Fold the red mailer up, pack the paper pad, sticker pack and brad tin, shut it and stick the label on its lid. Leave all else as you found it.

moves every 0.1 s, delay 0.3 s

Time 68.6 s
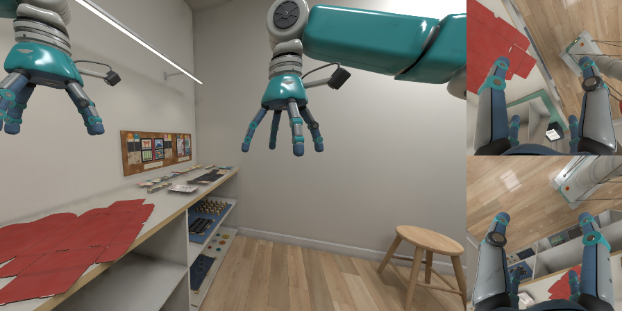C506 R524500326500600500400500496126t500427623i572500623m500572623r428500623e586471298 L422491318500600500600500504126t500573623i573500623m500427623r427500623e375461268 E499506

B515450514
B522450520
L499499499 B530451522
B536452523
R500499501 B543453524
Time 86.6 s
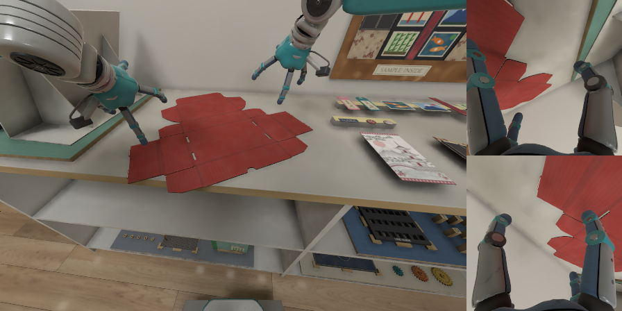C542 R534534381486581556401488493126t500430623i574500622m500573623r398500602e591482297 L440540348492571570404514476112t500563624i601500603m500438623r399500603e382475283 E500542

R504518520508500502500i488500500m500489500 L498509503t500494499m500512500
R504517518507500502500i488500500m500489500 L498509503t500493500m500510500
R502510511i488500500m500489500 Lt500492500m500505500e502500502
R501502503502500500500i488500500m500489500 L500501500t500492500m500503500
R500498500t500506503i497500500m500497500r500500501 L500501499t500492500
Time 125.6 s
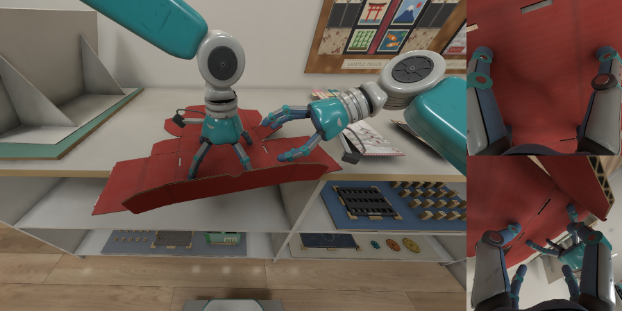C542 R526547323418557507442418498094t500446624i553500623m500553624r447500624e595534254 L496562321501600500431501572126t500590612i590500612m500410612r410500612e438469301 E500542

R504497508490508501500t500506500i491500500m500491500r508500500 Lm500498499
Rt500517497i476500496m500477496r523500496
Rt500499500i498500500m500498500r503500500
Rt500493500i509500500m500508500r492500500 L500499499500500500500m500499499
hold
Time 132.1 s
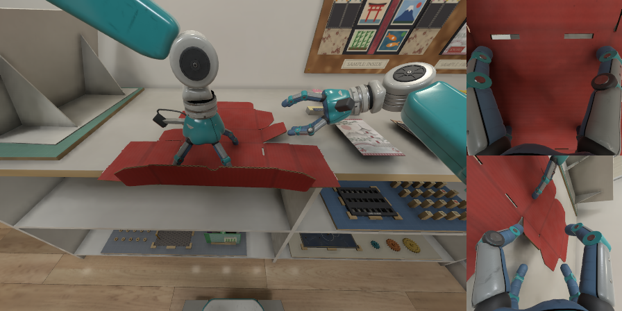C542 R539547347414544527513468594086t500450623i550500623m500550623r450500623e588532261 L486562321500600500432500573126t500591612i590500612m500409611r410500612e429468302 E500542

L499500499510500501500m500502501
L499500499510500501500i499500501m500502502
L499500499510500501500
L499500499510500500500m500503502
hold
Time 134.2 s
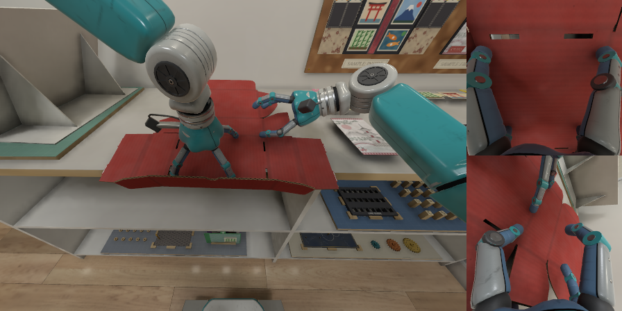C542 R519547345414544527514469594086t500450623i550500623m500550623r450500623e579534260 L486560321501597525432483571126t500590612i591500611m500409611r410500612e431461302 E500542

R491493498510500496500r502500500 Lm500506504r499500500
R494492496511499496500
R497495497508499497500r505500500 Li496500503
R499498499 L500503501
R499499500r506500500 Lr501500500
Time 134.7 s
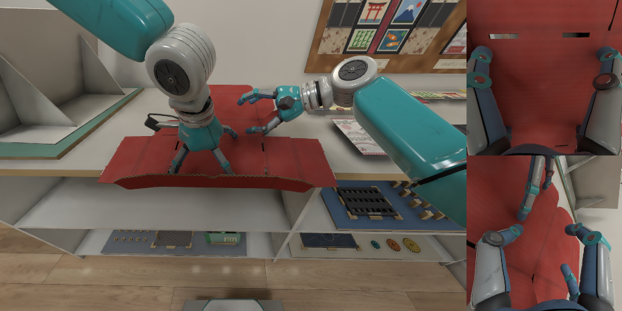C542 R512544347416545531513462591086t500450623i550500623m500550623r447500623e575533262 L486560321501597524431483571126t500590611i590500611m500409611r410500612e431461302 E500542

hold
hold
R499500499503497499500r506500500 L499504501499500501500
R499500498505493497500 L499504501497500502500r501500500
R499500498506491495500 L499504501496500502500i495500503
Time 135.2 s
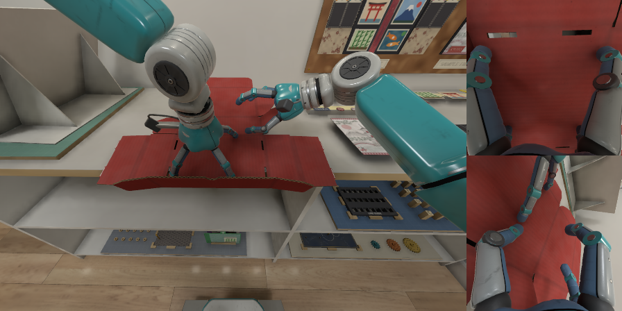C542 R511543346418546533511455589086t500450623i550500623m500550623r448500623e576534261 L486560321501597524431483571126t500590611i591500611m500410612r410500612e431461302 E500542

R499499498507492495500r507500501 L500505501495500501500t500499501i495500503
R500500498507492495500 L499506501494500501500e504505500
R500502497507491495500 L499506500493500502500
R501503497507491495500r509500500 L500506500493501502500t500499502
R501503496507491495500 L500506499492501502500
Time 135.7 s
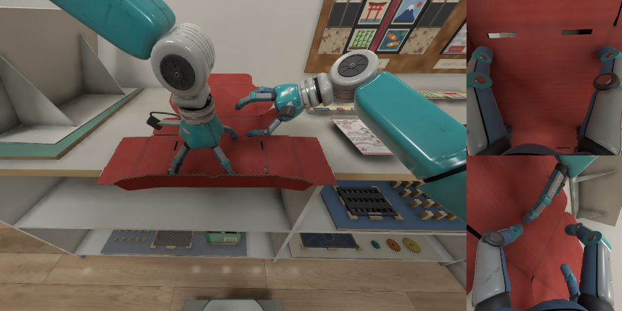C542 R511544345417549527497447585086t500450623i550500623m500550623r448500623e577533263 L486560321501599517431488572126t500591611i590500612m500411612r410500611e430462302 E500542

R501502496508492495500r510500500 L499506499492501502500t500498502
R501501496508492495500 L499507499493501501500m500503502
R501500496507492495500r511500499 L499507499493501501500i498500502r502500501
R501500496506493496500r512500499 L499507498493501502500i499500501
R500499497504495497500r512500499 Lt500498501
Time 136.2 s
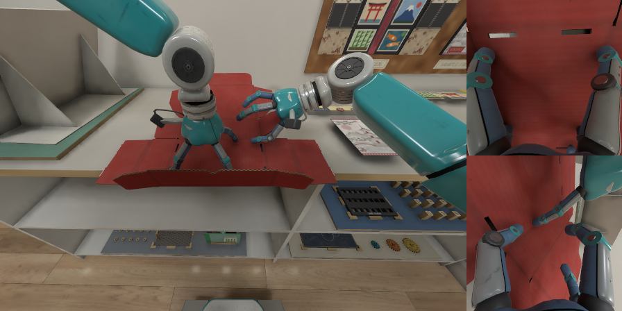C542 R511548343418553521479438576086t500450623i550500623m500550623r447500623e580531264 L486561322501600507431496573126t500591612i588500613m500411612r410500611e431464302 E500542

Rr512500499 L500506498m500502502
Li499500500
Lt500497501i499500500
R500497500502500499500r512500499 Li501500500
R499497498505497498500 Lm500502501
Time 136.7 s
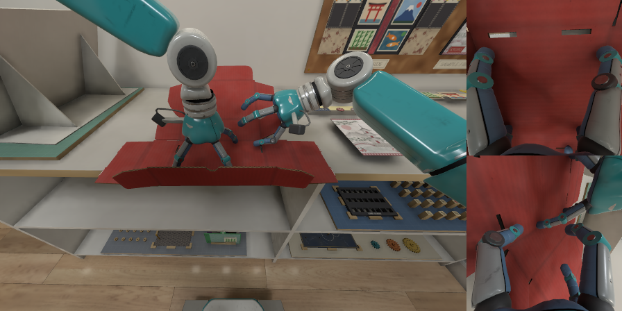C542 R512549341419556517470435569086t500450623i550500623m500550623r449500623e581530265 L486562322501600502431499573126t500591611i588500613m500410612r410500611e430466302 E500542

R499496497507495497500r512500500
R498496497509493497500 Lt500497503
R498496496510493497500
R499496495509491498500 Li500500499
R501496493508490498500
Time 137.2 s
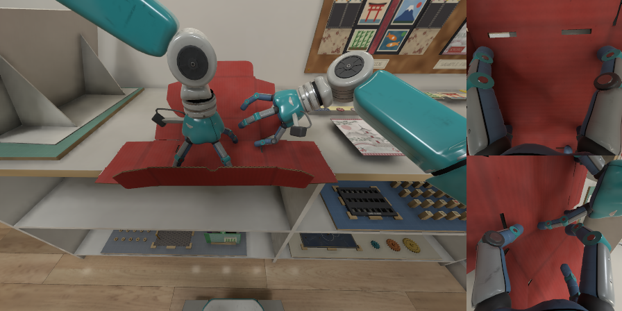C542 R512549341420557517465431564086t500450623i550500623m500550623r450500623e582530265 L486562322501600502431499572126t500591610i590500613m500411612r410500611e430466302 E500542

R503496493508490498500r510500500 L499505498t500497502r502500501
R503496492509489498500 Lm500501501
R502497491510489498500r509500500 Lt500497502
R502498490511489498500r508500500
R502499489512489499500
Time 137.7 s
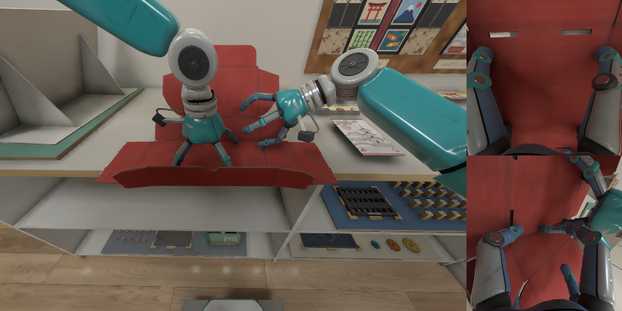C542 R513548338419557513454424546086t500450623i550500623m500550623r452500623e584530266 L486562321500600501431499573126t500590612i589500612m500410612r410500612e431466302 E500542

R502498489512489499500t500496500i504500500m500504500r505500500
R501498485512490499500r504500500
R501498481512490498500t500497500r504500500 Li501500500
R502497479512490498500e507507486 Lm500502501
R501497480511490499500 Lt500499501
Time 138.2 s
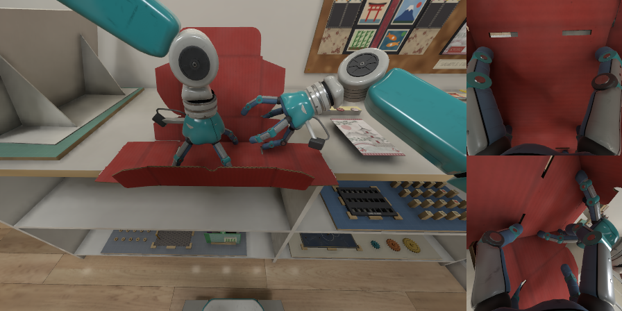C542 R514548333418557509445419520090t500448623i551500623m500551623r449500623e588530264 L486562321500600501432499573126t500589612i589500612m500410612r410500612e431466302 E500542

R500498487 Lr502500502
R499498494503497500500t500497500
Rt500497499r513500501 Lt500501500r502500502
Rt500496499
R498498497r514500500 Lm500501501
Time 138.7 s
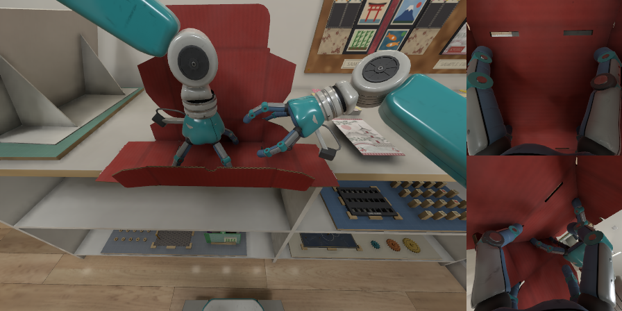C542 R516548326418557508443418501091t500448623i553500623m500553623r442500623e591532259 L486562321500600501432499573126t500588613i590500612m500410612r409500611e430466302 E500542

R499499495501500499500t500496500r515500500 Lt500501499r503500502
R501501494501501499500r516500500
R501504494t500496500r516500500 Lt500502499
R500508496r517500500 Lt500502499r503500502
R500510497500500499500t500495500 Lt500502498
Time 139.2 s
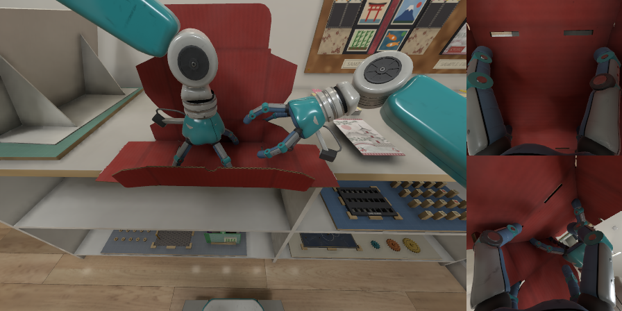C542 R516548325418557509443418500092t500447623i553500623m500553623r443500623e592533258 L486562321500600501432500573126t500589613i590500612m500410612r409500612e430466302 E500542

R499513497r515500499 Li499500500
R499516496t500492500 Lt500503497
R500518496t500489500
R500517496t500486500 Lt500504498
Rt500482500 Lt500504498
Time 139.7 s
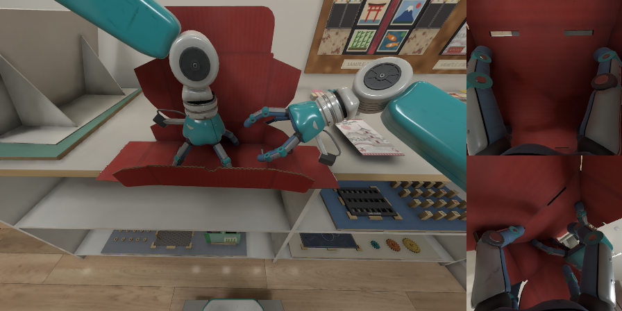C542 R516550325419557511443418499087t500453623i553500623m500553623r447500623e592533256 L486562321500600500433500574126t500588612i591500611m500410612r410500612e431466302 E500542

Rt500480500
Rt500477500 Lt500504497
Rt500475499 L498501502t500498502i495500503m500505504r506500504
Rt500473499r515500500 L496487502t500495503i492500505m500508505r508500505
Rt500472498 L494472502t500484508i476500511m500524511r524500511
Rt500470497 L489464500t500472511i459500512m500542512r542500512e487471500
Rt500468496 L483466497500499500500t500474509i461500509m500539509r539500509
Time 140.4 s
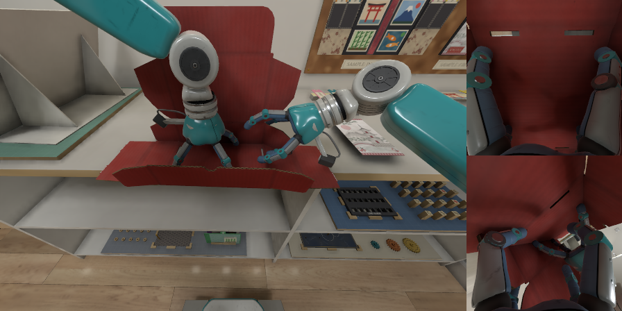C542 R517550325419558511442419498083t500456623i553500623m500553623r446500623e592533256 L486562321500600500432500574126t500589613i590500612m500410612r410500612e430466302 E500542

Rt500467495 L478471495500498499500t500502501i507500500m500493500r493500500
Rt500465495 L474475495499496498500t500515496i516500498m500484498r483500498
Rt500464494 L473484496499489495500t500511498r483500497
R499516496t500463493 L474492498499483491500t500498500i501500498m500499498r499500498
Rt500463493r514500501 L474496498499480488500t500491501i497500499m500503499
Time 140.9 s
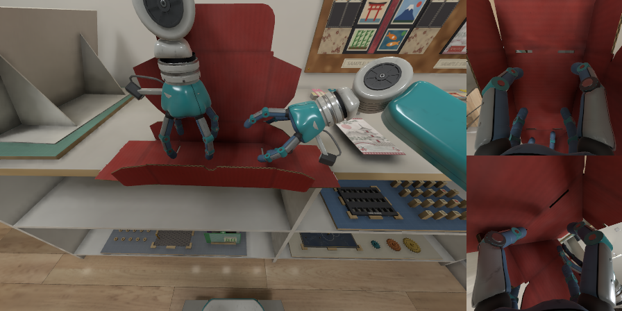C542 R516550325419558511442419499084t500455623i553500623m500553623r447500623e592533256 L479546320500600500431500572103t500563625i554500626m500446626r446500626e421453301 E500542

Rt500461492 L474497498499479488500t500491501i496500500m500504500r504500500e459498484
Rt500461491 L474497499498480489500t500493500i495500500m500504500r504500500e463498483
Rt500472496i498500500m500498500r510500500 L475498501497480489500t500492500i495500500m500508500r508500500e463503481
Rt500490500i491500500m500492500r511500500 L474501503495480488500t500491500i495500500m500504500r510500500e465507480
Rt500499501i484500499m500485499r516500499 L474502506495480488500t500492500i492500500m500507500r506500500
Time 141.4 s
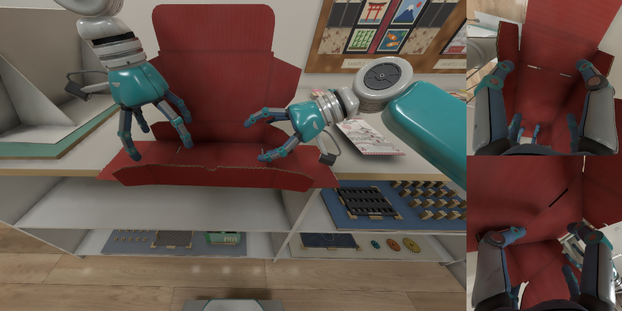C542 R516550325419558511442419499085t500454623i553500623m500553623r447500623e592533256 L465541318517599502414514549118t500567623i565500623m500435623r434500623e400450294 E500542

Rt500499501m500486499 L475502507495481488500t500493500i490500500m500509500r504500500
Rt500493502i495500500m500495500r512500500 L475501506494481488500t500494500m500511500r507500500
Rt500489502i504500501m500503501r508500500 L477502506493481488500t500494500m500510500r511500500
Rt500486502i507500501m500507501r505500501 L480503508492482487500t500494500i492500500r511500500
Rt500485501i507500500m500507500r504500500 L482505509491482487500t500494500i489500500m500505500r510500500
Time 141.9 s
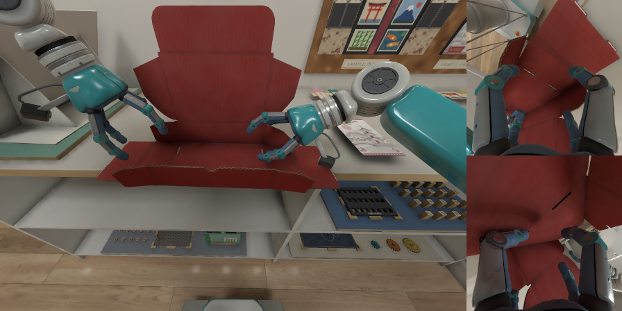C542 R517552325419558511442419499066t500462622i540500622m500541623r447500623e592534256 L452542320537593504408536513097t500554623i555500623m500444623r444500624e382453283 E500542

Rt500484501i506500500m500506500r503500500 L483505510490482487500t500494500i488500500m500508500
Rt500483501i505500500m500505500r503500500 L484505510490483487500t500494500i489500500m500511500r505500500
Rm500504500 L485505511490483487500t500491500m500512500r508500500
Ri503500500r504500500 L490505516489484487500t500488500i495500500m500507500r511500500
Rt500483501m500502500 L495505522488485487500t500488500i492500500m500508500r509500500
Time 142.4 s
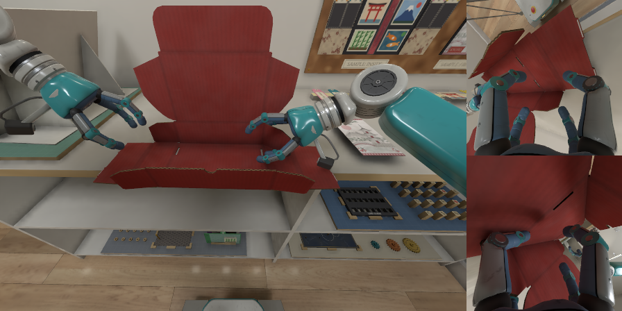C542 R516552325419557510442418499071t500463622i547500623m500547623r445500623e592534255 L441544324556583506420555475076t500545623i543500623m500456623r457500624e372462274 E500542

L499504526487486487500t500489500i490500500
Rr505500501 L499504527486486487500t500494500m500509500r506500500e512530508
Rt500482501i501500500m500501500 L500504528486486487500t500494500m500506500r506500500e514533506
L500504525487487488500t500495500i495500500m500506500r506500500e516533507
L500502515492492493500i495500500m500505500r506500500e510520502
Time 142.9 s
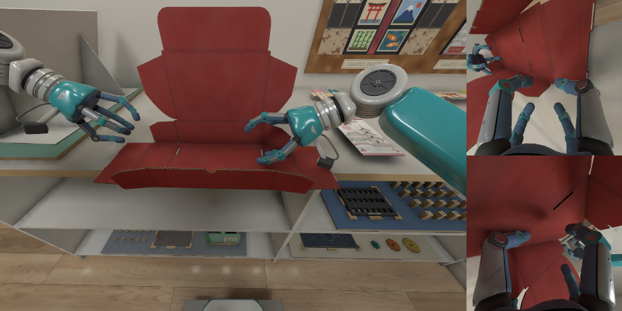C542 R516552325419557510442418499075t500463622i551500623m500551623r443500622e592534256 L437546334572569508447562443047t500529623i531500623m500469624r468500624e372474273 E500542

Lt500496499i494500498m500507498r507500498
Rm500501500 Lt500490496i486500494m500515494r515500494
L500499500t500501500i499500500m500501500r501500500
Lt500503501i503500502m500496502
hold
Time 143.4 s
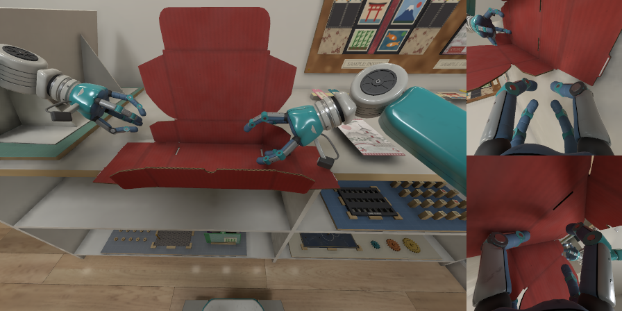C542 R516552325419557510442418499075t500463622i551500623m500551623r441500623e592534256 L437548345581558510469557424031t500522623i523500623m500478623r477500623e378486275 E500542

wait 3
L500499500
hold
hold
L504505507
L509511514500499500500e517517508
L512512515e520521508
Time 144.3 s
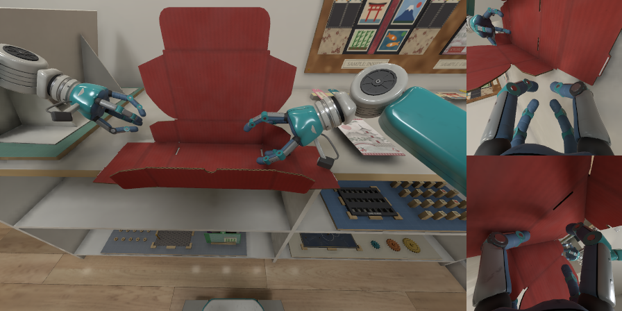C542 R516552325419557510442418499076t500463622i551500623m500552623r441500623e592534256 L437548345581558511468557424030t500522623i522500623m500478623r478500623e378486276 E500542

L512511512500499500500e519518507
L517506507e514510507
L522502501
L524499498
L521499497
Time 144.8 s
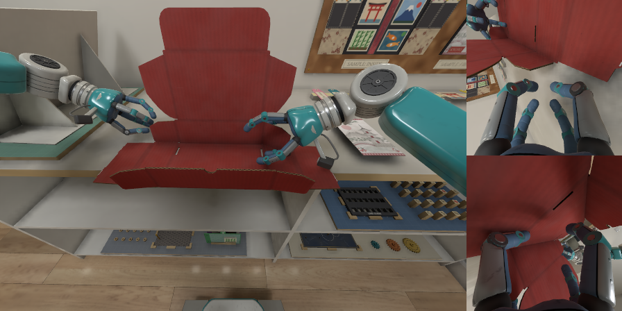C542 R516552325419557510442418499076t500462622i551500623m500552623r441500623e592534256 L441553351581558511469558424030t500522623i522500623m500478623r478500623e385494279 E500542

L512499493500499500500
L501499489500498500500
L495499487
L494499486500498500500
L496499486
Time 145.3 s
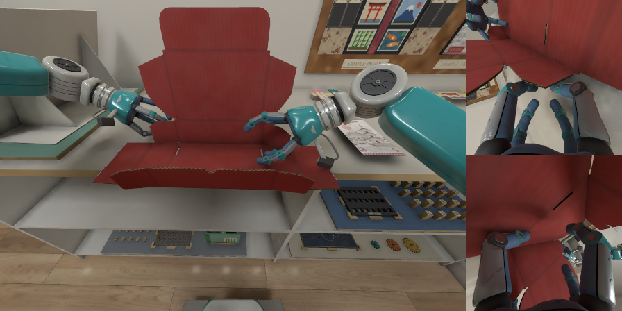C542 R516552325419557510442418499076t500463622i551500623m500552623r441500623e592534256 L451554350581558512470558424030t500522623i522500623m500478623r478500623e387495280 E500542

L497499486500499500500
L498499486500498500500
L500499486500498500500e489495491
L501499486500498499500i501500500e490495492
L501499487
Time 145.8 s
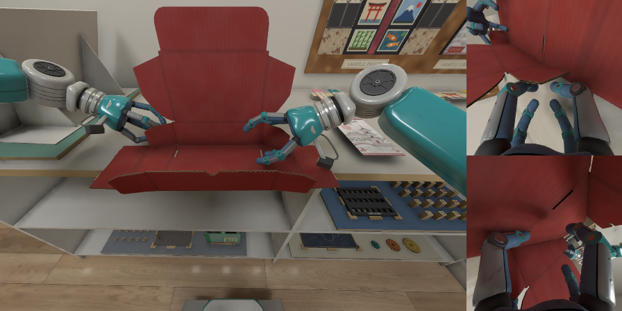C542 R516552325419557510442418499076t500462622i551500623m500552623r443500623e592534256 L449554343580558515472558423030t500522623i521500623m500478623r478500623e380494274 E500542

L501500491500499500500
L501499497
Li502500501
hold
L501499498
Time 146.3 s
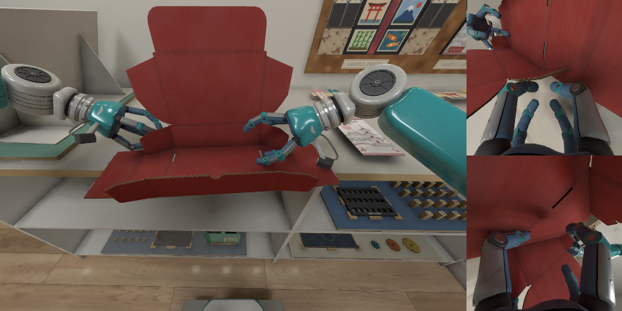C542 R516552324419557510442418499076t500463622i551500623m500552623r444500623e592534256 L449554336580558517475558422030t500522623i521500623m500478623r478500623e375492270 E500542

L503499491500498500500i502500500
L504499483500496500500
L504499479500496500500
Rr503500500 L504499479500496500500
L505499480500495500500
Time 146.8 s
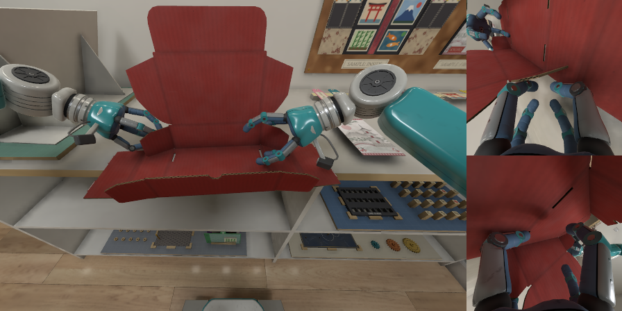C542 R516552324419557510442418499076t500463622i551500623m500552623r444500623e592534256 L450554335580558518476558422030t500522623i522500623m500478623r478500623e374491269 E500542

L506499480500496500500
L511499484500498500500
L516499488
L519499492500497501500
L521499495500494501500i503500501
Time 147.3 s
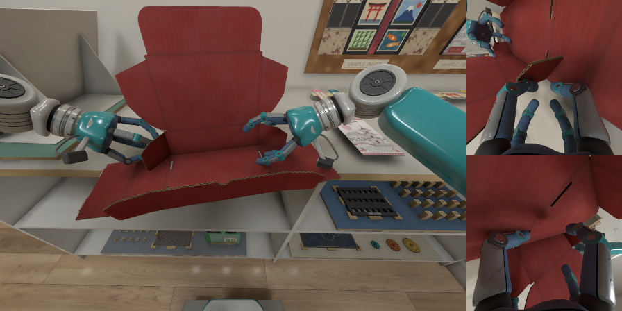C542 R516552324419557510442418499076t500463622i551500623m500552623r445500623e592534256 L452553324578558525483558420030t500522623i522500623m500478623r478500623e369488264 E500542

L522499498500492500500
L524499500500492499500i502500501m500497501
L522499505501490500500i499500500m500495501e532469540
L518499508501489501500m500495502
L510499507
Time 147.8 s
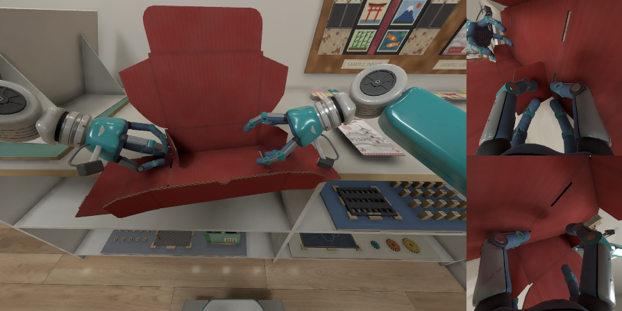C542 R516552324419558510442418499076t500463622i551500623m500552623r443500623e592534256 L462554320576558531489557419027t500522623i523500623m500482622r478500623e372481272 E500542

L503499503500498501500m500496502
Lm500496501
hold
Lm500497500
hold
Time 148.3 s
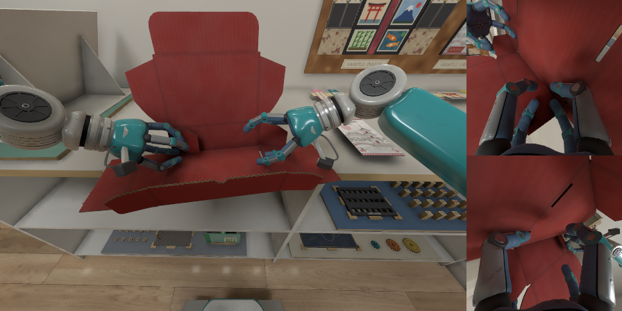C542 R516552324419557510442418500076t500463622i551500623m500552623r440500622e592534256 L469554322571557541500558419030t500522623i523500623m500478624r478500623e383471285 E500542

hold
L501499497500498500500
L501499492500496500500
L502499490500495500500
L501500490500495500500m500499500
hold
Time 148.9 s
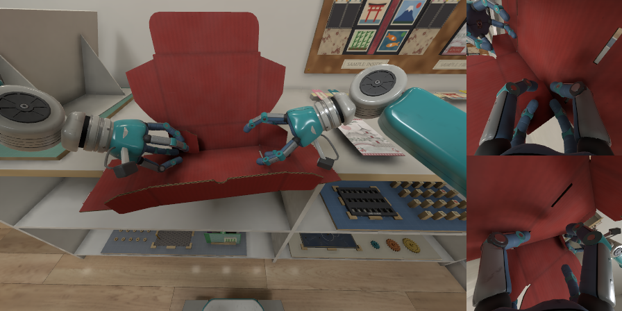C542 R516552324419558510442418500076t500463622i551500623m500552623r440500622e592534256 L469554321570558543502558419032t500522623i523500623m500477623r478500623e384470285 E500542

L500499498m500501500
hold
Lm500501500
hold
L498499499499501500500
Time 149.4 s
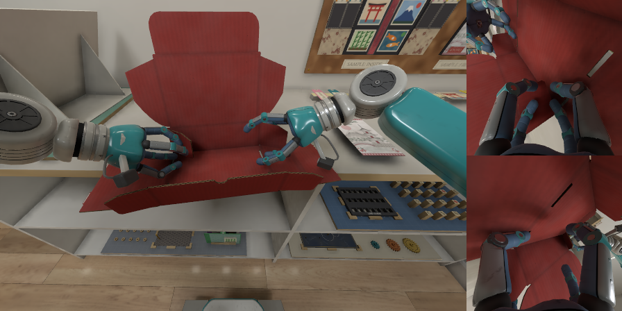C542 R516552324419558510442418500076t500463622i551500623m500552623r440500622e592534256 L469554318567557546506558419032t500522623i523500623m500477623r478500623e386469287 E500542

L486499496499507500500
L474499493500512499500m500501500
L472500493500510500500
L478500494500506500500
L485499496500504500500
